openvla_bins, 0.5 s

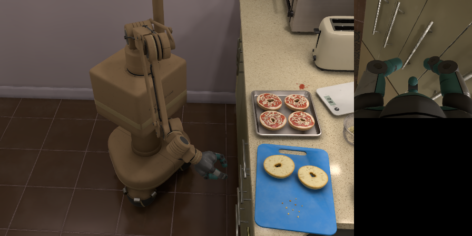R 175 219 1795, 78 49 38, 62 -55 -57, 48, tips 0 -35 120, 30 17 119, -30 17 120. Camera 2094, -3 -74 -68

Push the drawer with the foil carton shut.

102 121 124 128 128 128 96 128 128 128 128 128 128 128 128 128
